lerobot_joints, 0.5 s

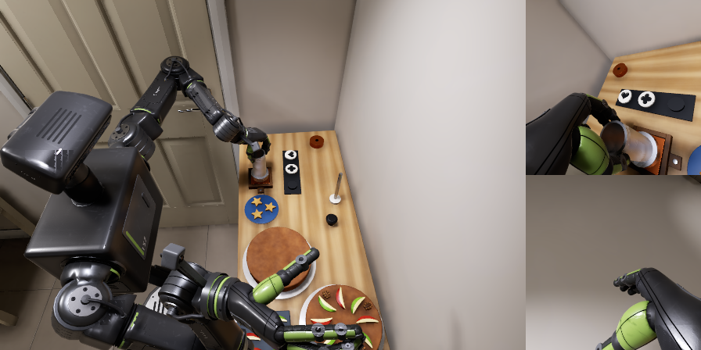R joints 58 14 -2 134 -11 -89 93, 487 -277 572, 94 30 17, 27 -94 20, 96, tips 15 -12 123, 21 106 124, 4 106 125, -13 107 122, -28 104 102. L joints 106 77 -113 136 51 -91 105, 384 353 143, 0 0 -100, -71 -71 0, 41, tips 15 -18 124, 24 -74 125, 6 -74 125, -10 -40 61, -21 -40 55. Torso joints 466. Base. Camera 416 -413 992, -2 62 -78, 100 -3 -5
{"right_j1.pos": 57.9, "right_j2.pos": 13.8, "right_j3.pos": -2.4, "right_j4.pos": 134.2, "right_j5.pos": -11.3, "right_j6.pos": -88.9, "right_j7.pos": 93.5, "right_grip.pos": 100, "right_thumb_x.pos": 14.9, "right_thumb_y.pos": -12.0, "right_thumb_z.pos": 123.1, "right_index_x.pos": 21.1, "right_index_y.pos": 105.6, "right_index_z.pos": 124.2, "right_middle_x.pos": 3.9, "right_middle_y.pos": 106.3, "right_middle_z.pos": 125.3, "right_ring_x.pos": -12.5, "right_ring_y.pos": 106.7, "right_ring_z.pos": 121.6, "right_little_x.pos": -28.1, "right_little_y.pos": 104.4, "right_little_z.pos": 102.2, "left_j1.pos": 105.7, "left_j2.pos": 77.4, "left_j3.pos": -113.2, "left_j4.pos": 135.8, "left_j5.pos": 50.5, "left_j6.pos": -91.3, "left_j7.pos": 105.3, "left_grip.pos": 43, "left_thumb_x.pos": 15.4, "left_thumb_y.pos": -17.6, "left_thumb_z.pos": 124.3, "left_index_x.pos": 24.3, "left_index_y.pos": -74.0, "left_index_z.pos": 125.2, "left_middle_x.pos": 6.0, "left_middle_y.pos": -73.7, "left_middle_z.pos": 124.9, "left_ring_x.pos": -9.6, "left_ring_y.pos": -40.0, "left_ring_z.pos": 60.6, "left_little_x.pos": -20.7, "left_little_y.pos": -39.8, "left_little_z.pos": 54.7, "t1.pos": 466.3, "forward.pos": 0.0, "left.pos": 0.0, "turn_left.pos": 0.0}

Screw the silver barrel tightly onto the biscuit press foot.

{"right_j1.pos": 57.9, "right_j2.pos": 13.8, "right_j3.pos": -2.5, "right_j4.pos": 134.0, "right_j5.pos": -11.3, "right_j6.pos": -88.7, "right_j7.pos": 93.5, "right_grip.pos": 100, "right_thumb_x.pos": 14.9, "right_thumb_y.pos": -12.0, "right_thumb_z.pos": 123.1, "right_index_x.pos": 21.1, "right_index_y.pos": 105.6, "right_index_z.pos": 124.3, "right_middle_x.pos": 3.9, "right_middle_y.pos": 106.3, "right_middle_z.pos": 125.3, "right_ring_x.pos": -12.6, "right_ring_y.pos": 106.7, "right_ring_z.pos": 121.6, "right_little_x.pos": -28.1, "right_little_y.pos": 104.3, "right_little_z.pos": 102.2, "left_j1.pos": 103.9, "left_j2.pos": 95.4, "left_j3.pos": -109.3, "left_j4.pos": 130.7, "left_j5.pos": 65.9, "left_j6.pos": -54.4, "left_j7.pos": 33.4, "left_grip.pos": 27, "left_thumb_x.pos": 18.4, "left_thumb_y.pos": -56.9, "left_thumb_z.pos": 111.1, "left_index_x.pos": 21.1, "left_index_y.pos": -52.3, "left_index_z.pos": 119.2, "left_middle_x.pos": 5.7, "left_middle_y.pos": -53.8, "left_middle_z.pos": 117.9, "left_ring_x.pos": -10.5, "left_ring_y.pos": -41.6, "left_ring_z.pos": 56.1, "left_little_x.pos": -21.1, "left_little_y.pos": -40.8, "left_little_z.pos": 52.0, "t1.pos": 466.2, "forward.pos": 0.0, "left.pos": 0.0, "turn_left.pos": 0.0}
